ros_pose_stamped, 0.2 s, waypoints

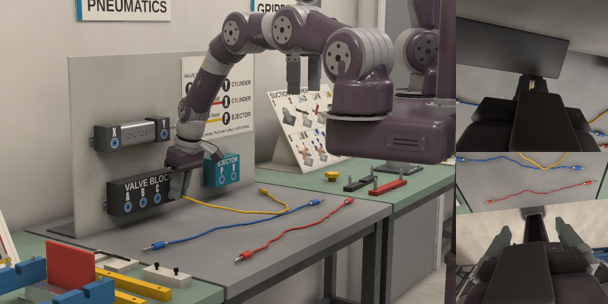R 285 -40 346, 0 0 -100, 0 -100 0, 94. L 604 23 67, 25 -3 -97, -8 -100 1, 14. Base. Camera -422 1400 488, 53 -83 -18, -84 -54 0
right_pose: {position: {x: 0.2850, y: -0.0403, z: 0.3456}, orientation: {x: 1.000, y: 0.000, z: -0.001, w: 0.000}}
right_gripper: {position: 0.0940}
left_pose: {position: {x: 0.6038, y: 0.0234, z: 0.0668}, orientation: {x: 0.991, y: -0.041, z: 0.126, w: 0.009}}
left_gripper: {position: 0.0143}
base: {forward: 0.0000, left: 0.0000, turn_left: 0.000}

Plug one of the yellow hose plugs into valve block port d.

right_pose: {position: {x: 0.2845, y: -0.0404, z: 0.3457}, orientation: {x: 1.000, y: 0.000, z: 0.000, w: 0.000}}
left_pose: {position: {x: 0.6023, y: 0.0226, z: 0.0677}, orientation: {x: 0.991, y: -0.041, z: 0.127, w: 0.010}}
left_gripper: {position: 0.0000}
base: {forward: -0.0001, left: 0.0000, turn_left: 0.000}
